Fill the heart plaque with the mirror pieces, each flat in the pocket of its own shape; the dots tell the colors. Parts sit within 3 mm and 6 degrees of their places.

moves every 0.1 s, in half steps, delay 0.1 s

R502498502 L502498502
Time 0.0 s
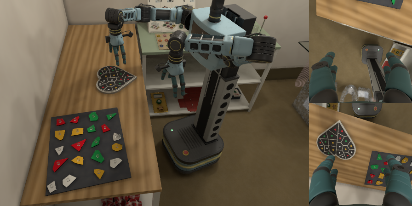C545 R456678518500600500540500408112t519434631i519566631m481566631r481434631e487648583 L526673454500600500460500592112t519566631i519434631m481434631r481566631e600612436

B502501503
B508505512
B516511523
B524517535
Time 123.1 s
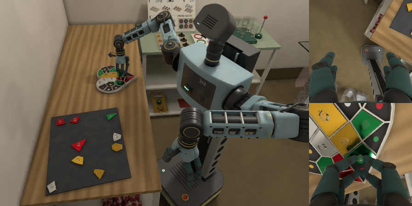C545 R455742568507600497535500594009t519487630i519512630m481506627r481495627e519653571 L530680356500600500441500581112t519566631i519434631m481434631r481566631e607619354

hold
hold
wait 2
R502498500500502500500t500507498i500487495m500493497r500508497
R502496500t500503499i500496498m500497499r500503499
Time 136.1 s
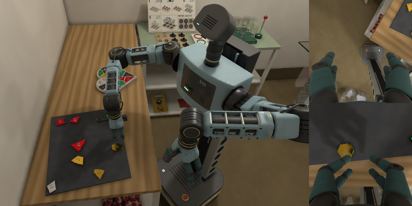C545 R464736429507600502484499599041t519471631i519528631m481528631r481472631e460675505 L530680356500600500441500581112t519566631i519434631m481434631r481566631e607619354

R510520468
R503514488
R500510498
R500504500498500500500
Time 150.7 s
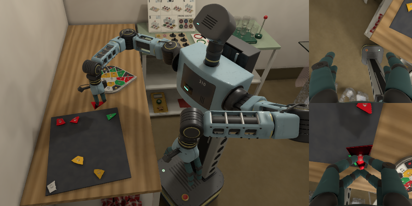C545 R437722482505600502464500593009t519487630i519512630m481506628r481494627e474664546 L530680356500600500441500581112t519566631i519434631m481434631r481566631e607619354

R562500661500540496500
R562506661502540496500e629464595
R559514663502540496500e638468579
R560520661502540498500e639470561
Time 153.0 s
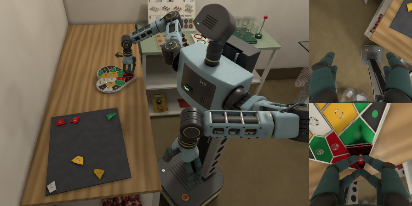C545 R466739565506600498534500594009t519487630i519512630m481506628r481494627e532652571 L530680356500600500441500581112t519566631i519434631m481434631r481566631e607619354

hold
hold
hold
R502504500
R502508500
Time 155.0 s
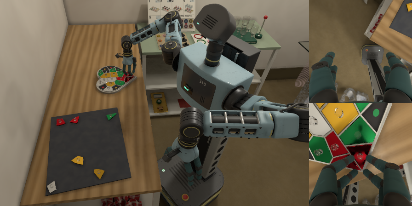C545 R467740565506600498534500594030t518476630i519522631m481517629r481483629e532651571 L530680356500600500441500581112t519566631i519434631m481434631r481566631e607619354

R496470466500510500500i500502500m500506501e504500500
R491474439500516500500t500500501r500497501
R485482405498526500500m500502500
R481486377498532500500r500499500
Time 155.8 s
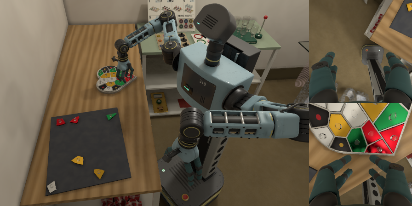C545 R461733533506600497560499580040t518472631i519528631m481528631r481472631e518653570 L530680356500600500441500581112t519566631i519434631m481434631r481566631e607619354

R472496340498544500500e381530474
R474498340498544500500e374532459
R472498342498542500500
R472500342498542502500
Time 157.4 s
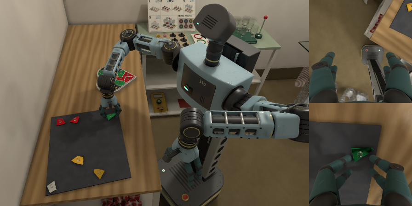C545 R448741468502600493595500531040t518472631i519528631m481528631r481472631e471667542 L530680356500600500441500581112t519566631i519434631m481434631r481566631e607619354

hold
hold
R502498502
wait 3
R500514502t500513499i500489500m500489500r500512500
R500526502t500513500
R502526502t500513500i500489500m500489500r500512500
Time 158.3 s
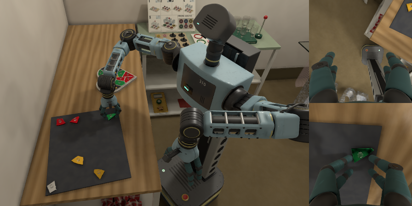C545 R448743468502600493595500531024t518481631i519521631m481521631r481479631e471668542 L530680356500600500441500581112t519566631i519434631m481434631r481566631e607619354

R502516500t500505500i500489500m500489500r500511500
Rt500505500i500496500m500496500r500505500
Ri500496500m500495500r500505500
Rt500503499i500496499m500497499r500504499
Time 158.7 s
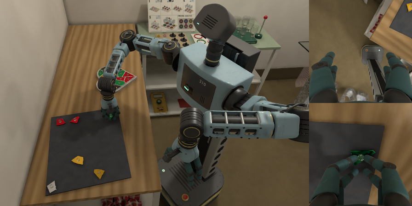C545 R448744468502600493595500531012t518487631i519515631m481514631r481487631e470668542 L530680356500600500441500581112t519566631i519434631m481434631r481566631e607619354

Rt500507497i500488496m500490496r500510496
Rt500511495i500482492m500484493r500516492
Rt500512495i500481491m500485493r500515492
R502502500t500513494i500480491m500487494r500513493
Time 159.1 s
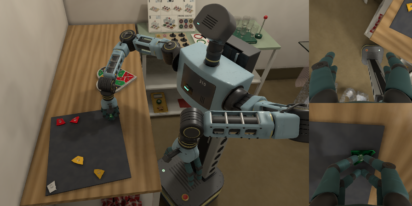C545 R448745468502600493595500531008t518489631i519513631m481506628r481495628e470668541 L530680356500600500441500581112t519566631i519434631m481434631r481566631e607619354

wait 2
R502496500
R502488502
R502468506
R503450514500496500500
R504448534500486500500
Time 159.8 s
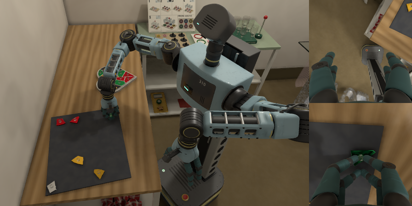C545 R448743468502600493595500531008t518489630i519513631m481506628r481495628e471668542 L530680356500600500441500581112t519566631i519434631m481434631r481566631e607619354

R505458562500474500500
R505470596500462500500
R505478624500450500500
R506484645500442500500
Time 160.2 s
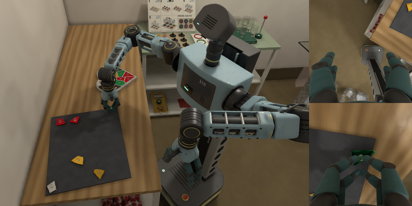C545 R448735478503600493590500543008t518489630i519513631m481506628r481495628e477664550 L530680356500600500441500581112t519566631i519434631m481434631r481566631e607619354

R506490657502436500500e600474575
R505492661502434500500
R505496663502434500500
R505496665502434500500
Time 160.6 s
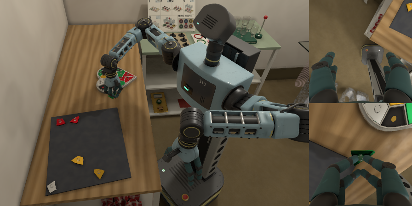C545 R449733507505600495565501576008t518489630i519513631m481506628r481495628e499658566 L530680356500600500441500581112t519566631i519434631m481434631r481566631e607619354

R505498667502434500500
R503498666502434500500e573486520
R501498666502434500500
R501498666502434500500
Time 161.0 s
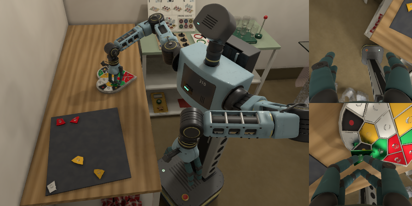C545 R450733532506600497535501594008t518489630i519513631m481506628r481495628e510655569 L530680356500600500441500581112t519566631i519434631m481434631r481566631e607619354

R501500666502434500500
R499506662502436500500e520500503
R498512652502440500500e508510502
R499520630502448500500
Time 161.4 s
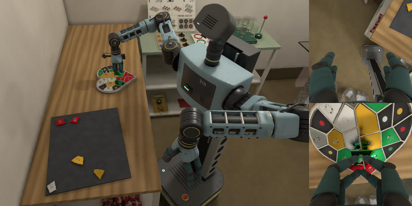C545 R449733564507600499492501600008t518489630i519513631m481506628r481495628e518654571 L530680356500600500441500581112t519566631i519434631m481434631r481566631e607619354

R498524604504458502500
R498524568504472502500
R500520538
R501516514502494500500
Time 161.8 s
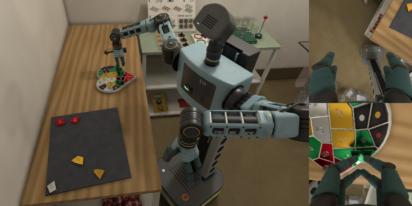C545 R449737580507600501471501596008t518489630i519513631m481506628r481495628e517656571 L530680356500600500441500581112t519566631i519434631m481434631r481566631e607619354

R500510504
hold
R502502500
hold
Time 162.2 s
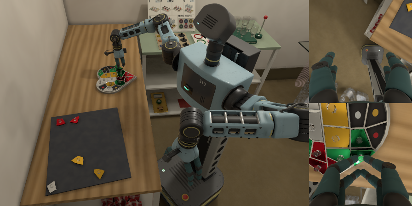C545 R449739582507600502468500595008t518489630i519513631m481506628r481495628e515656570 L530680356500600500441500581112t519566631i519434631m481434631r481566631e607619354

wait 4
R502498498
hold
hold
hold
R502500498
R502506498
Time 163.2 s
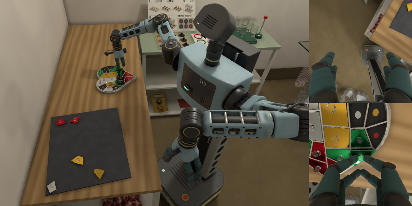C545 R449739582507600502468500595008t518489630i519513631m481506628r481495628e515656570 L530680356500600500441500581112t519566631i519434631m481434631r481566631e607619354

R502510498
R502512498t500512496
R502510498
R502510498
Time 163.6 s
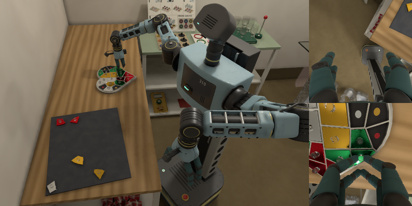C545 R449741582507600502468500595008t518489631i519513631m481506628r481495628e515657570 L530680356500600500441500581112t519566631i519434631m481434631r481566631e607619354

hold
R502502500t500511495i500481491m500489494r500511494
Ri500481492m500490495r500511495
Rt500510495i500482492m500491495r500510495
Rt500510496
Rm500490495
Rt500505498i500491497m500495498r500505498
R502498500t500501500i500501500m500500501r500500501
R502496500t500498500i500502500m500502500r500498500
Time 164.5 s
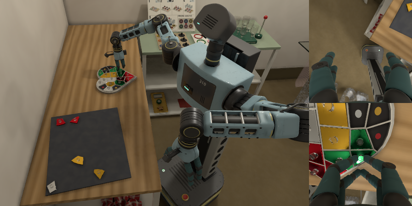C545 R449742582507600502468500595010t518488631i519514631m481507629r481494629e514657570 L530680356500600500441500581112t519566631i519434631m481434631r481566631e607619354

R502492500t500496500i500504500m500504500r500496500
R502486500t500489500i500510500m500511501r500488501
R504478500t500484500i500515500m500518502r500481502
R504470498500502500500t500488500i500510500m500516501r500483501
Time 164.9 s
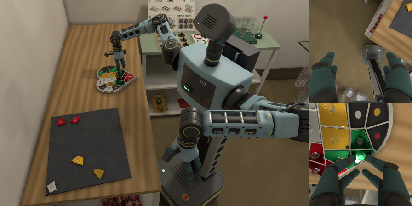C545 R449741582507600502468500595024t518481631i519521631m481514630r481487630e515656570 L530680356500600500441500581112t519566631i519434631m481434631r481566631e607619354

R500464496500506500500m500511501e512496501
R495466486500518498500m500506500r500494500e502500500
R485472473500534498500
R474478455500554496500
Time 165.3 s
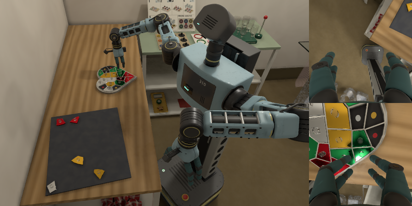C545 R448735580507600502477500597041t518471631i519528631m481527631r481473631e516656570 L530680356500600500441500581112t519566631i519434631m481434631r481566631e607619354

R461484438500576494500
R452488423498594492500
R444490415499604490500e437512483
R439492413497610490500e439520481
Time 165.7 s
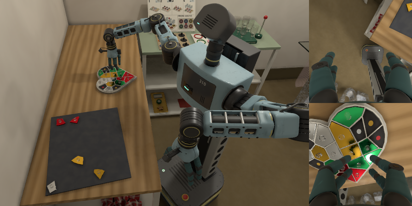C545 R440733568511599496528500596041t518471631i519528631m481528631r481472631e507656568 L530680356500600500441500581112t519566631i519434631m481434631r481566631e607619354

R437494413494612492500
R434494414494612494500
R434494416492612494500
R432494420492612496500
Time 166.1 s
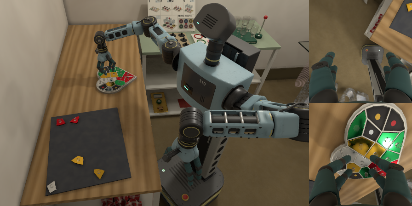C545 R429732555511599487577500564041t518471631i519528631m481528631r481472631e499658566 L530680356500600500441500581112t519566631i519434631m481434631r481566631e607619354

R430496422492612498500
R432496424490612499500
R432496426490614501500
R434496430490614503500
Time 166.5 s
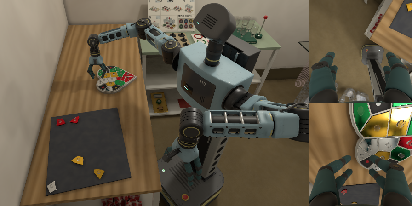C545 R415732539499597477600500493041t518471631i519528631m481528631r481472631e490660561 L530680356500600500441500581112t519566631i519434631m481434631r481566631e607619354

R433496432490614503500
R433496434492612506500
R435496434492612508500
R437496437493612510500
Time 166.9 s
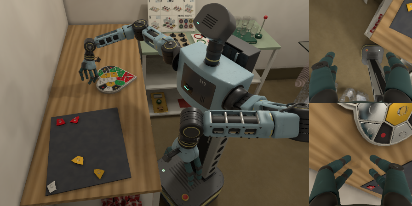C545 R404731529484596478579499439041t518471631i519528631m481528631r481472631e486660558 L530680356500600500441500581112t519566631i519434631m481434631r481566631e607619354

R439496437495612512500
R443496439495612512500
R445496441497608512500
R453496447499596512500
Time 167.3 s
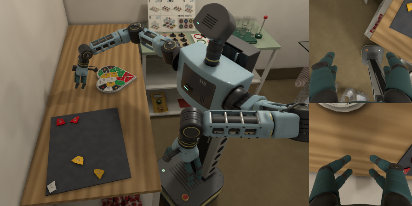C545 R393731519469595492523500403041t518471631i519528631m481528631r481472631e480662553 L530680356500600500441500581112t519566631i519434631m481434631r481566631e607619354

R462496456501580510500
R474496469502558508500
R485496481502536506500
R494496492502518504500
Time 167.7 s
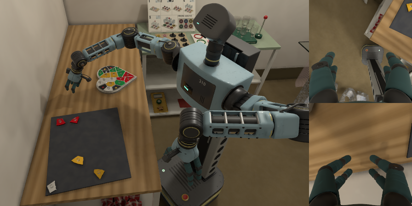C545 R386731512464593509477500403041t518471631i519528631m481528631r481472631e472666544 L530680356500600500441500581112t519566631i519434631m481434631r481566631e607619354

R500496496500508502500
hold
hold
R502498500
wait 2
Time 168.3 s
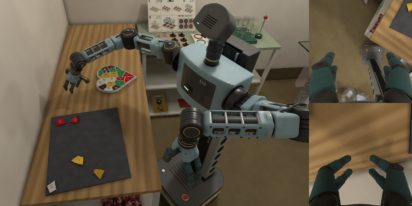C545 R385731511464593510473500404041t518471631i519528631m481528631r481472631e471666543 L530680356500600500441500581112t519566631i519434631m481434631r481566631e607619354

B500500506
B500500516
B499499528
B499499539
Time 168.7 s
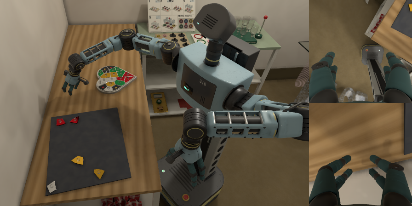C545 R383731503463593508478500403041t518471631i519528631m481528631r481472631e468666538 L535680354500600500437500578112t519566631i519434631m481434631r481566631e612619356

B499499550
B498499558
B498498565
B498498571
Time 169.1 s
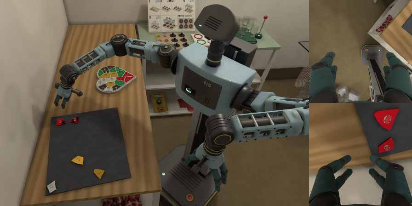C545 R380731475463593503492500400041t518471631i519528631m481528631r481472631e460666525 L552680350500600500427500568112t519566631i519434631m481434631r481566631e625619361

B498498575
B498498577
B498498577
B498499576
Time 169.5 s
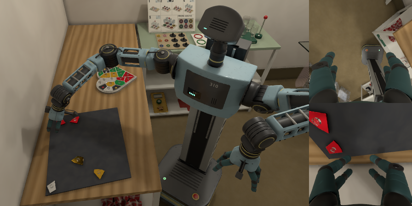C545 R385731426463593493518500402041t518471631i519528631m481528631r481472631e448666492 L582680349500600500412500547112t519566631i519434631m481434631r481566631e652619381

B498499572
B499498566
B499498559
B499499552
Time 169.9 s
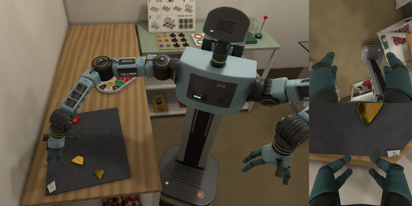C545 R397731389465593486537500407041t518471631i519528631m481528631r481472631e445666466 L606680354500600500404500528112t519566631i519434631m481434631r481566631e668619399

B499499542
B499499531
B499500519
hold
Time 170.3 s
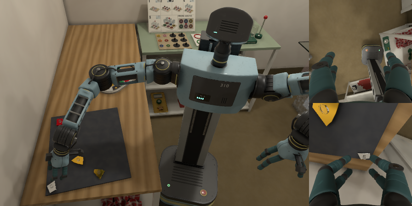C545 R405731373467593483546500411041t518471631i519528631m481528631r481472631e446666455 L617680358500600500402500519112t519566631i519434631m481434631r481566631e674619408

hold
hold
hold
hold
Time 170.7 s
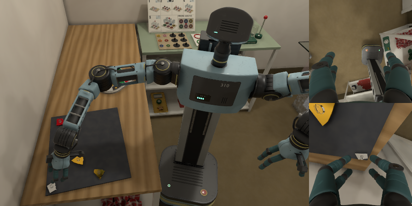C545 R406731372467593482547500411041t518471631i519528631m481528631r481472631e446666454 L617680358500600500402500518112t519566631i519434631m481434631r481566631e675619409

hold
R494504498
R483512489
R461526476
R446536467
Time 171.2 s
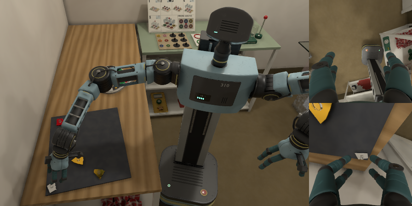C545 R404732371467593482546500411041t518471631i519528631m481528631r481472631e447667452 L617680358500600500402500518112t519566631i519434631m481434631r481566631e675619409

R448536469
R463526478
R481514489
R492508496
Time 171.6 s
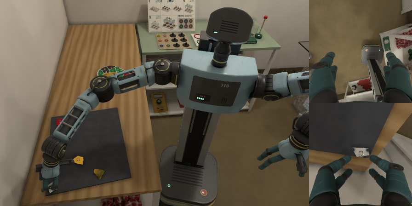C545 R395738366468593483547500412041t518471631i519528631m481528631r481472631e449670442 L617680358500600500402500518112t519566631i519434631m481434631r481566631e675619409

hold
hold
hold
hold
R502512500t500512500i500488500m500489500r500512500
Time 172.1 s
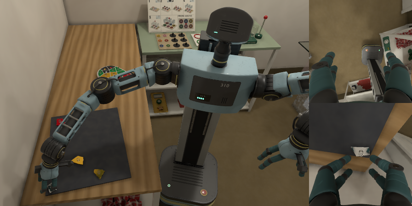C545 R395739365467593482547500411041t518471631i519528631m481528631r481472631e450671440 L617680358500600500402500518112t519566631i519434631m481434631r481566631e675619409

R502524498
R502526498t500512500i500488500m500489500r500512500
R502516500t500505500i500489500m500489500r500510500
Rt500505500i500495500m500496500r500505500
